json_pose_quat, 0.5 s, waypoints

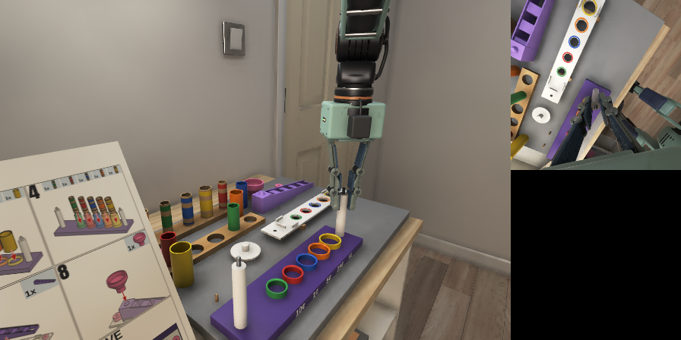R 408 -77 116, 0 1 -100, -72 -69 0, 17. Base. Camera 193 414 345, 64 -70 -32, -74 -67 -1
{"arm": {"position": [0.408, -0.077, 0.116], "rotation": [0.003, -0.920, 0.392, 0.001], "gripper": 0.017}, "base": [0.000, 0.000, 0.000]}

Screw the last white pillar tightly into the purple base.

{"arm": {"position": [0.408, -0.076, 0.113], "rotation": [0.007, -0.920, 0.392, 0.001], "gripper": 0.032}}
